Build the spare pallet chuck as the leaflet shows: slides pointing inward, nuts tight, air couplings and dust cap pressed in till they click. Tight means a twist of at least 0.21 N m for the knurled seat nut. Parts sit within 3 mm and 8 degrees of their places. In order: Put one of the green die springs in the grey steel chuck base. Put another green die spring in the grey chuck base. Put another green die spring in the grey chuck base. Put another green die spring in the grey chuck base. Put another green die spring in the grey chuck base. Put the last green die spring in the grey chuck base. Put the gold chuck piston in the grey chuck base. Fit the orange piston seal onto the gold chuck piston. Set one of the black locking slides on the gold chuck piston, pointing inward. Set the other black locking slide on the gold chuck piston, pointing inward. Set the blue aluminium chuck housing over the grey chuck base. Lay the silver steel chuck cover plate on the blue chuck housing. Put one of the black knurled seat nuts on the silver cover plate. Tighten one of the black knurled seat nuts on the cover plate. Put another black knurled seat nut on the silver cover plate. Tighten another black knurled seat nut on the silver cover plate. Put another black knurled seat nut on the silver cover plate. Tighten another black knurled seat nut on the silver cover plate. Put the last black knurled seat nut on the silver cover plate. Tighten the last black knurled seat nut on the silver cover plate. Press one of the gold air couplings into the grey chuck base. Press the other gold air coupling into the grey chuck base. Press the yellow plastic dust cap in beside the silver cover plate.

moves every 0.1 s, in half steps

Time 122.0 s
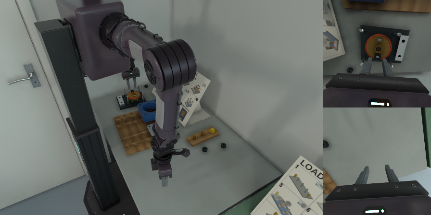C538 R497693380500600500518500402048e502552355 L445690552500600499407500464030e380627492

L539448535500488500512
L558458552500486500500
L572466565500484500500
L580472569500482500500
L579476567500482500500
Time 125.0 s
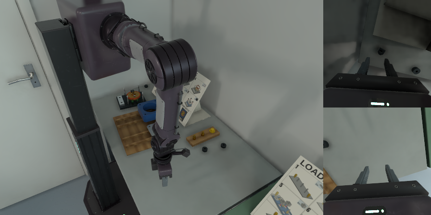C538 R497693380500600500518500402048e502552355 L503701603500600500422500437042e441621543

L499510488496512499500
L499522475491524498500
L499526475489532497500
L498524480489534497500
L499522490493534496500
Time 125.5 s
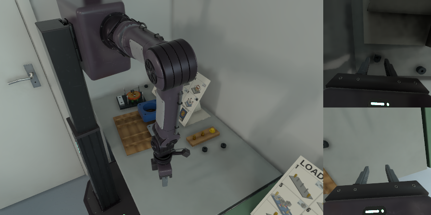C538 R497693380500600500518500402048e502552355 L504708598501600491409497459042e442620544

L499522496499530496500
L498516499501522498500
L496508499499516498500
hold
hold
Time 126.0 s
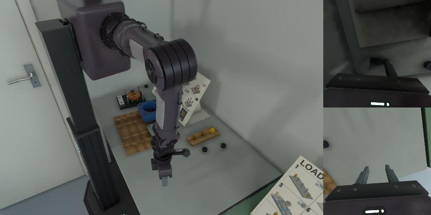C538 R497693380500600500518500402048e502552355 L504711598501600491403498474042e443618547

hold
L498498499500500500460
L498498499500500500460
L498498501500500500460
hold
L496498501500500500470
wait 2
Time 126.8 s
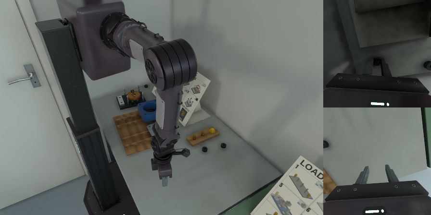C538 R497693380500600500518500402048e502552355 L504711598501600491403498474021e443618547

hold
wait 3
L496492509504496501500
L495484520511490501500
L496480522511482501500
L495480518511474501500
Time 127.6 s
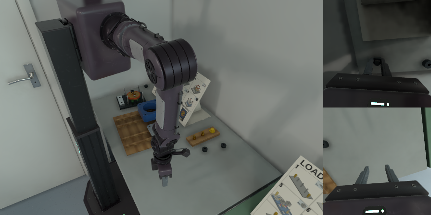C538 R497693381500600500518500402048e502552355 L503708602500600498407499464021e441619546

L497476511506470500500
L497474505502466499500
L497474503500468500500
L496478501500472500500e498502499
L498478501500476500500e496502499
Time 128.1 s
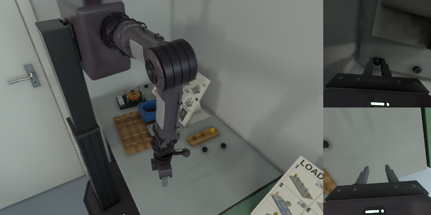C538 R497693381500600500518500402048e502552355 L503701603500600500421500439021e440621543

L498474499500478500500
L499464496500474500500
L498456494498472501500
L498458494498474501500
L497464497500478500500
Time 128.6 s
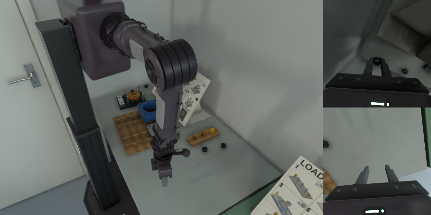C538 R497693380500600500518500402048e502552355 L503692602500600499437500422021e439623541

L496464499
L496460499500500500500
L494446502500510500500
L490434501500516500500
L481436491500518500500
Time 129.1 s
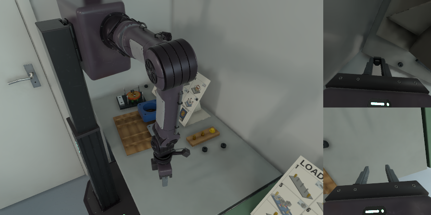C538 R497693381500600500518500402048e502552355 L502677602501600500434500425021e436625541

L471452477498518501500
L455472457498518501500
L441490438500518500500
L431502426500518500500
L428508421499520502500
